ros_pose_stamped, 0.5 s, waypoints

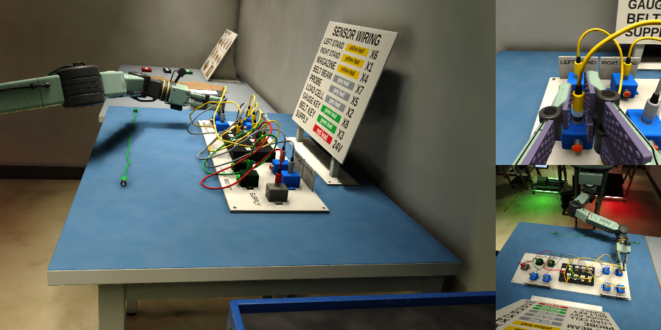R 929 250 79, 98 -1 -19, 0 -100 1, 11. Base. Camera 715 -1257 397, 21 92 -32, 98 -19 9
pose: {position: {x: 0.9289, y: 0.2503, z: 0.0793}, orientation: {x: 0.771, y: 0.002, z: 0.637, w: 0.005}}
gripper: {position: 0.0114}
base: {forward: 0.0000, left: 0.0000, turn_left: 0.000}

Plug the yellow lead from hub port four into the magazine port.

pose: {position: {x: 0.9284, y: 0.2504, z: 0.0617}, orientation: {x: 0.771, y: 0.003, z: 0.637, w: 0.006}}
gripper: {position: 0.0000}
base: {forward: 0.0002, left: -0.0002, turn_left: 0.000}
